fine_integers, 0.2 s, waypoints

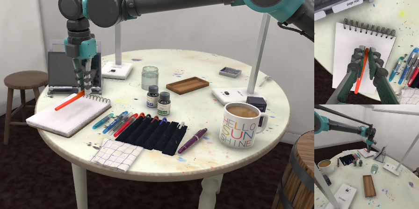R 299 830 67, 4 -2 -100, -23 -97 1, 9. Camera -484 475 432, 89 13 -44, 17 -98 5
29926,83027,6672,31057,-3626,628,947

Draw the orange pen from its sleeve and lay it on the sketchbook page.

29472,84910,5096,31179,-3656,601,0
